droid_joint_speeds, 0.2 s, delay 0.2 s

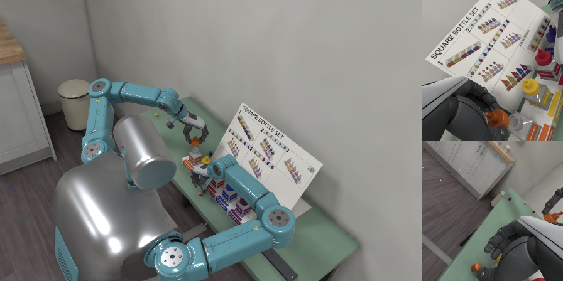R joints 111 21 -93 111 96 -50 0, 406 63 53, 0 0 -100, 0 100 0, 25, tips 15 27 124, 24 67 125, 6 66 125. L joints 127 66 -93 126 86 -69 38, 482 218 140, 0 1 -100, -90 43 0, 25, tips 16 -28 124, 24 -68 125, 6 -67 125. Torso joints 197. Base. Camera -148 -657 1092, 47 58 -66, 81 -59 6

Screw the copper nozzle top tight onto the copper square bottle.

[0.00, 0.01, 0.00, 0.00, 0.00, 0.00, -0.01, 0.74, 0.000, 0.000, 0.000, 0.000, 0.000, 0.000, 0.000, 0.000, 0.000, -0.05, -0.03, -0.03, 0.05, -0.12, -0.01, 0.13, 0.90, 0.000, 0.000, 0.000, 0.000, 0.000, 0.000, 0.000, 0.000, 0.000, 0.000, 0.000, 0.000, 0.00]
